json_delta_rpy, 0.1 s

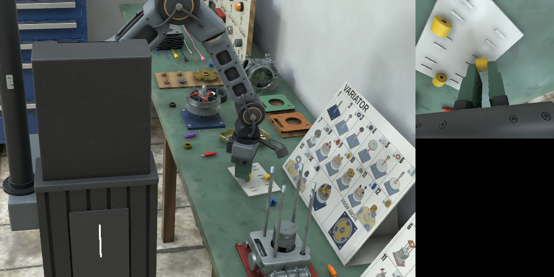R 21 -391 41, 0 1 -100, -88 48 0, 13. Base. Camera -1316 40 946, 84 -21 -50, -21 -98 6

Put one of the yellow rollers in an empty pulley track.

{"arm": {"position": {"x": 11.9, "y": 1.7, "z": 14.6}, "rotation": {"roll": 0.1, "pitch": 0.2, "yaw": 2.6}, "grip": 0.00}}
